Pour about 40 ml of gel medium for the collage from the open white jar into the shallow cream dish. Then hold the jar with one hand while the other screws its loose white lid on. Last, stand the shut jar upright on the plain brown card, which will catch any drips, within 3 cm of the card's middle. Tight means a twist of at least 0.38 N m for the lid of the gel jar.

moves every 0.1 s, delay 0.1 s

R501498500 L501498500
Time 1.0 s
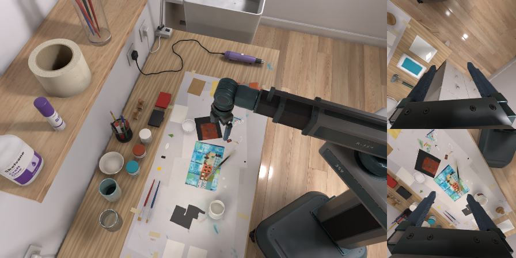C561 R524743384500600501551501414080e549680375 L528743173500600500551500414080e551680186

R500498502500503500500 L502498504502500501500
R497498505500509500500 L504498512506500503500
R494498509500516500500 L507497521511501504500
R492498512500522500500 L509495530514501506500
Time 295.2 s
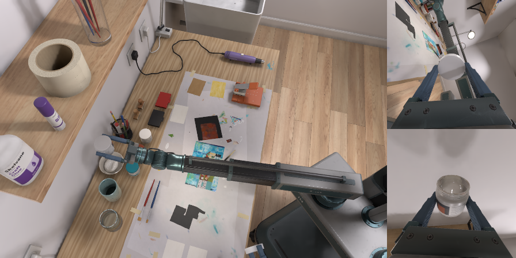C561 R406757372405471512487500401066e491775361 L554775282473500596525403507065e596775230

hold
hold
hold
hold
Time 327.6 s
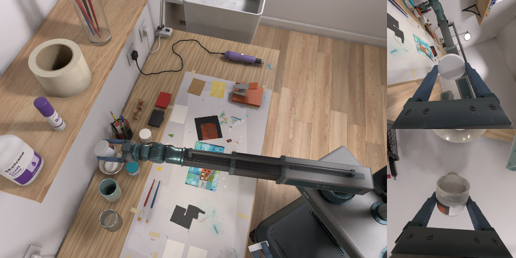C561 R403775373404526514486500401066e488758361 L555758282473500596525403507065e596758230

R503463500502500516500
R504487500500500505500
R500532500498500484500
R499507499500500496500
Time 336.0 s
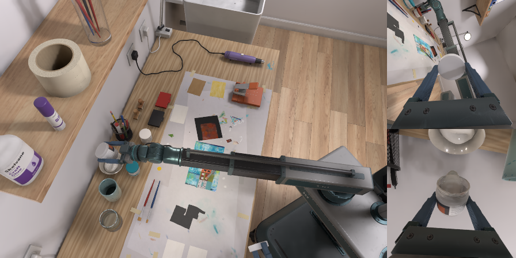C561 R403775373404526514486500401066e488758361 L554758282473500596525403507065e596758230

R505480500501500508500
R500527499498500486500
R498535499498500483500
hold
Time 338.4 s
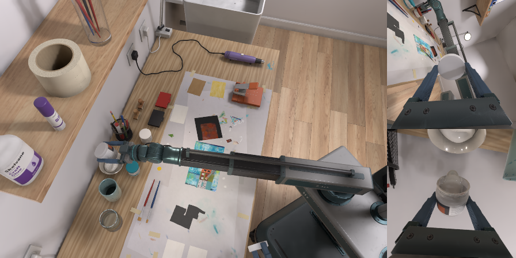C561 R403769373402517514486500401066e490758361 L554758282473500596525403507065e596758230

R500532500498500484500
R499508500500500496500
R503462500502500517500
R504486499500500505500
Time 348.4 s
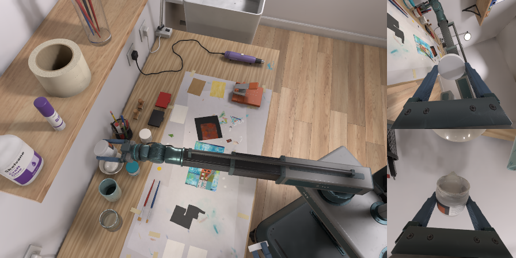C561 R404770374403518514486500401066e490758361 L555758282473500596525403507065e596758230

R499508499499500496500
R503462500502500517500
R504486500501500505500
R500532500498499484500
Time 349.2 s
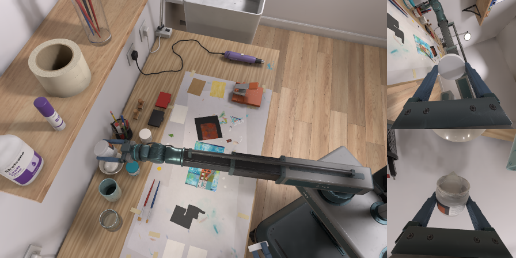C561 R404770374403518514486500401066e490758361 L555758282473500596525403507065e596758230

R499508499499500496500
R503461500502500517500
R504480500501500508500
R501527500498500486500
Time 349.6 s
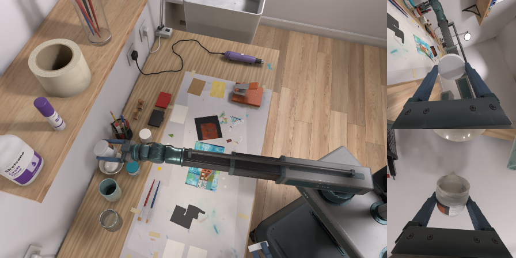C561 R404769373402516514486500401066e490758361 L555758282473500596525403507065e596758230

R499535499498500483500
R501516499
R502502500500500498500
hold
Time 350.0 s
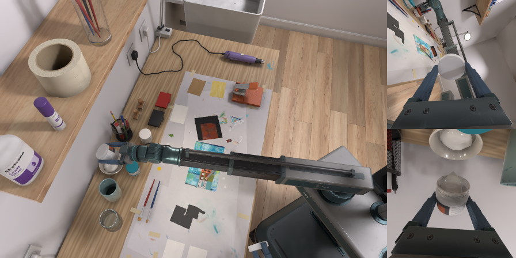C561 R403778373406531514486500401066e488758361 L554758282473500596525403507065e596758230

hold
hold
hold
hold
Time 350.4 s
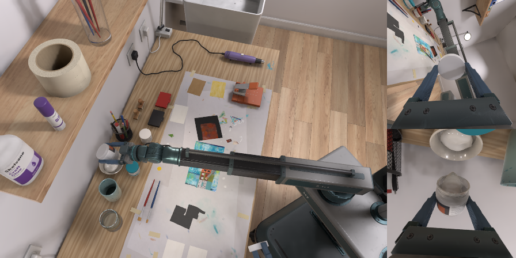C561 R403778374406531514486500401066e488758361 L554758282473500596525403507065e596758230

hold
hold
hold
R493468502502500514500
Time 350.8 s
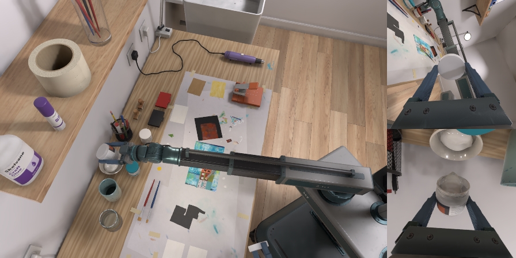C561 R403778374406531514486500401066e488758361 L554758282473500596525403507065e596758230

R489448503503500523500
R505488499500500504500
R522534494498500483500
R508508497500500495500
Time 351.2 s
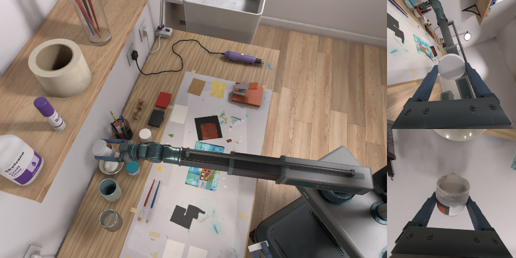C561 R404775373404526514486500401066e490758361 L554758282473500596525403507065e596758230

R486463504502500516500
R495488502500500505500
R517532496498500484500
R507507498500500496500
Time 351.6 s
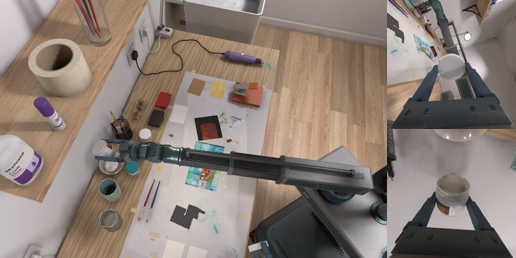C561 R404775373404526514486500401066e490758361 L554758282473500596525403507065e596758230

R486462504502500516500
R495488502500500505500
R517532495498499484500
R507507497500500496500
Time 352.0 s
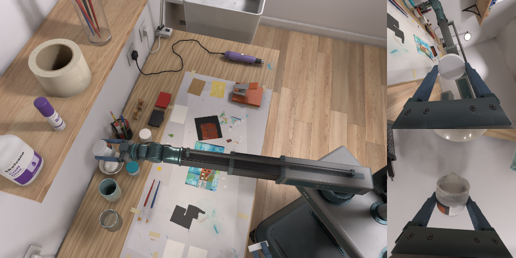C561 R404775373404526513486500401066e490758361 L554758282473500596525403507065e596758230

R486462504502500516500
R495488501500500505500
R517532496498500484500
R507507498500500496500
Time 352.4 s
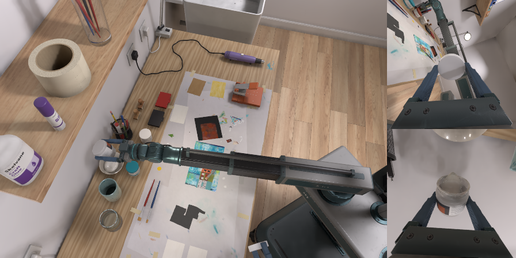C561 R404775373404526513486500401066e490758361 L554758282473500596525403507065e596758230

R486462505502500516500
R495488502500500505500
R517532495498500484500
R507506498500500496500
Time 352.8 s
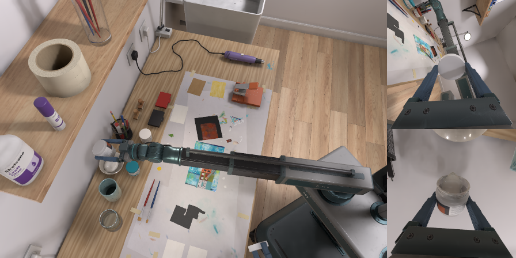C561 R404775373404526513486500401066e490758361 L554758282473500596525403507065e596758230

R486462504502500516500
R495488502500500504500
R517532495498500484500
R507506498500500496500
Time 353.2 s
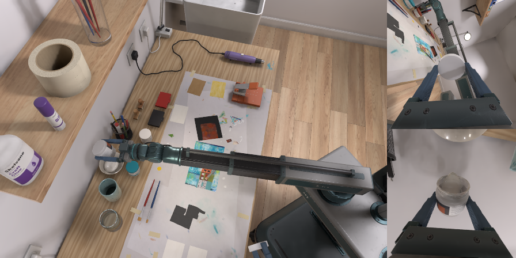C561 R404775373404526513486500401066e490758361 L554758282473500596525403507065e596758230

R486462504502500516500
R495488502500500504500
R517532495498500484500
R507506498500500496500
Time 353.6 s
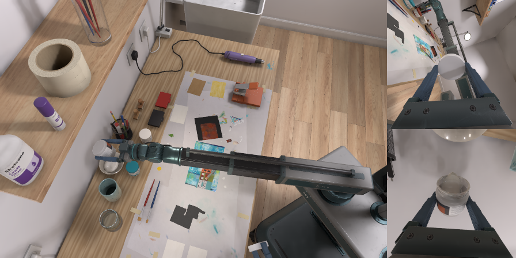C561 R404775373404526513486500401066e490758361 L554758282473500596525403507065e596758230

R486462505502500516500
R495488502500500504500
R517532495498500484500
R507506498500500496500
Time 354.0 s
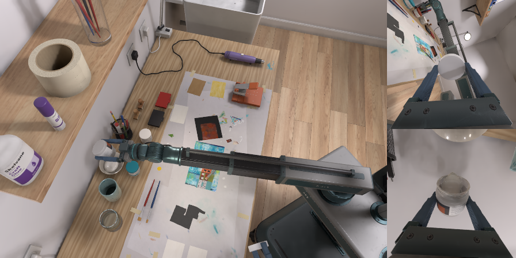C561 R404775373404526513486500401066e490758361 L554758282473500596525403507065e596758230

R486462504502500516500
R495488502500500504500
R517532495498500484500
R507506498500500496500
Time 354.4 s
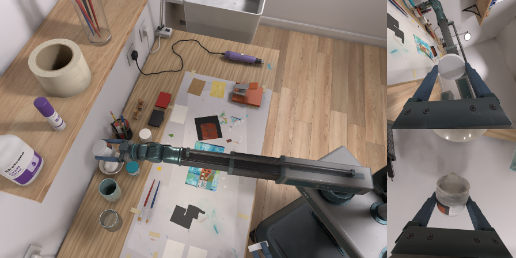C561 R404775373404526513486500401066e490758361 L554758282473500596525403507065e596758230

R486462504502500516500
R495488502500500504500
R517532495498500484500
R507506498500500496500
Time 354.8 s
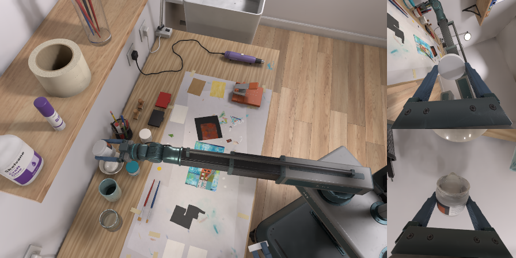C561 R404775373404526513486500401066e490758361 L554758282473500596525403507065e596758230

R486462504502500516500
R495488502500500505500
R517532495498500484500
R507506498500500496500
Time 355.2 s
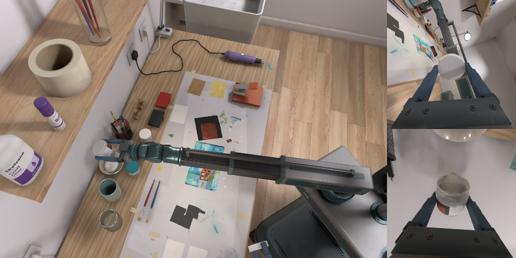C561 R404775373404526513486500401066e490758361 L554758282473500596525403507065e596758230

R486462505502500516500
R495488502500500504500
R517532495498500484500
R507506498500500496500
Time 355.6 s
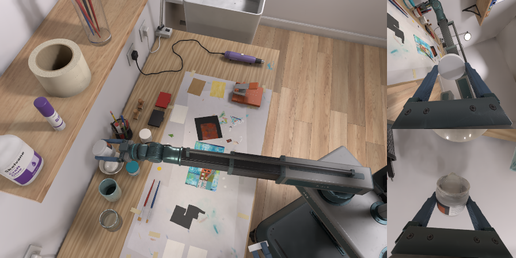C561 R404775373404526513486500401066e490758361 L554758282473500596525403507065e596758230

R486462505502500516500
R495488502500500504500
R517532495498500484500
R507506497500500496500
